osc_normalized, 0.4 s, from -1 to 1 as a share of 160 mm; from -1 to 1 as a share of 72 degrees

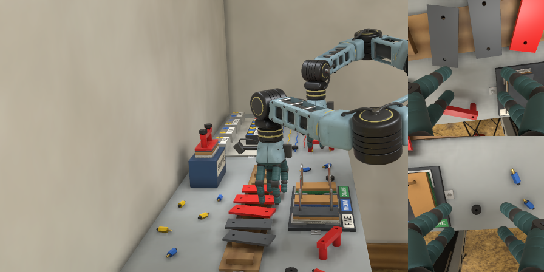R 384 -226 133, 0 0 -100, -4 -100 0, 61, tips 19 -38 131, 19 39 131, -19 38 131, -19 -39 131. L 485 222 120, -1 -1 -100, -15 -99 1, 62, tips 19 39 131, 19 -39 131, -19 -39 131, -19 39 131. Base. Camera 366 1543 596, 20 -95 -24, -98 -19 -6

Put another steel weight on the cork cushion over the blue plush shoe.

[0.000, 0.000, 0.000, 0.000, 0.000, 0.000, -0.09, 0.000, 0.000, 0.000, 0.000, 0.000, 0.000, 0.000, 0.000, 0.000, 0.000, 0.000, 0.000, 0.255, 0.251, -0.197, 0.000, 0.002, -0.045, -0.11, 0.000, 0.000, 0.000, 0.000, 0.000, 0.000, 0.000, 0.000, 0.000, 0.000, 0.000, 0.000, 0.000, 0.000, 0.000]
